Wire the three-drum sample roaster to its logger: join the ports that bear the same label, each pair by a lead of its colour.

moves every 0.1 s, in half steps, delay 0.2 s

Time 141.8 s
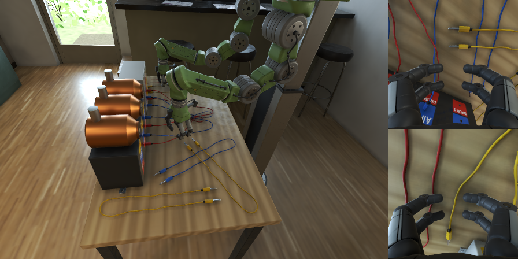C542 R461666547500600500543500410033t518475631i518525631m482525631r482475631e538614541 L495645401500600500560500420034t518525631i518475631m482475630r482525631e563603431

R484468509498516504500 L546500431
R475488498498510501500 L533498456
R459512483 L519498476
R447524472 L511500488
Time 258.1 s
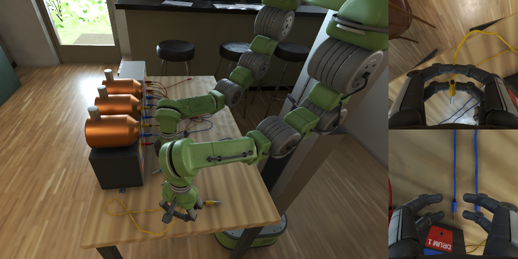C542 R484661376497600498557500418033t518475631i518525630m482525630r482475630e544607429 L500646318502600503407500537000t518506630i518495630m482487628r482510628e567595351

hold
R502498506
hold
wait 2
R503506503500504500500t500504499i500496500m500496500r500504500
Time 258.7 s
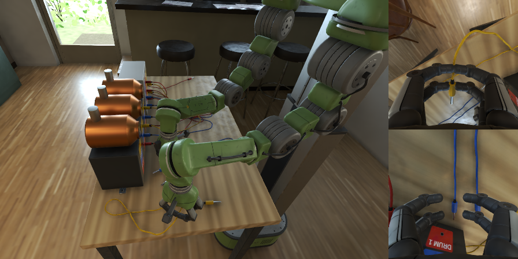C542 R484661377497600498557500418033t518475631i518525630m482525630r482475630e544607429 L500646319502600503407500537000t518506630i518495630m482487628r482510628e567595351

R505514503500508500500t500505499i500495500m500495500r500505500
R507524502500508500500t500505500m500495500
R506530500499506498500i500495500m500495500r500505500
R504532502499506498500t500502500i500495500m500495500r500505500
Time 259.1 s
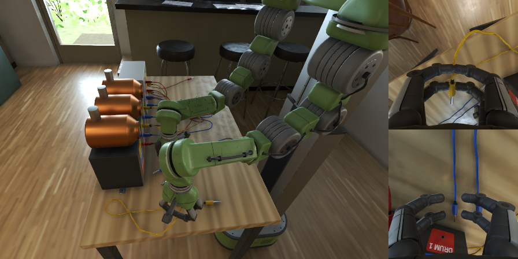C542 R485663377497600498554500416026t518479630i518521630m482521630r482478630e544608429 L500646319502600503407500537000t518506630i518495630m482487628r482510628e567595351

R504528502t500502500i500495500m500495500
R503520503t500503500i500495500m500495500r500505500
R501510502t500503500i500495500m500495500r500505500
Rt500504500i500495500m500495500
